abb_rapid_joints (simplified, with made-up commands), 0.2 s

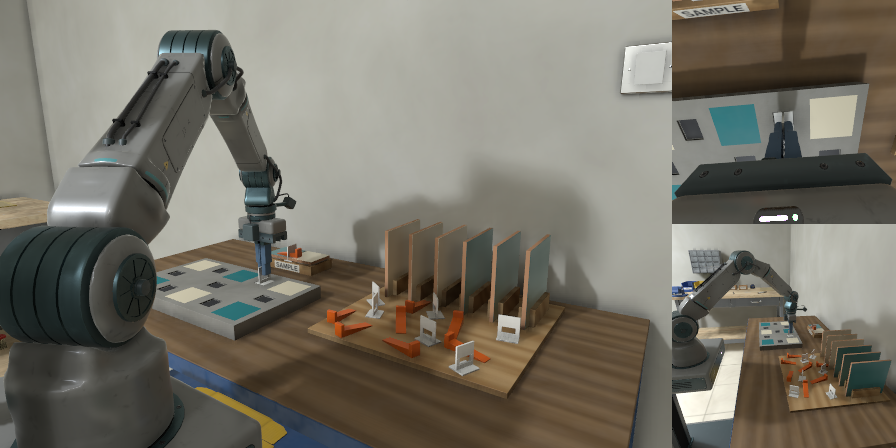R joints -27 45 3 84 -3 51 31, 580 285 880, 0 0 -100, 0 -100 0, 2. Torso joints 504. Base. Camera -132 -457 1202, 78 59 -21, 60 -80 -2
MoveAbsJ [-27.0,45.3,2.8,83.6,-2.8,51.1,30.9], v10, fine, tool0;
g_MoveTo 1.9;
Set_torso [503.7];
Set_base [0.0,0.0,0.0];

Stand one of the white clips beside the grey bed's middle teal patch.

g_MoveTo 17.9;
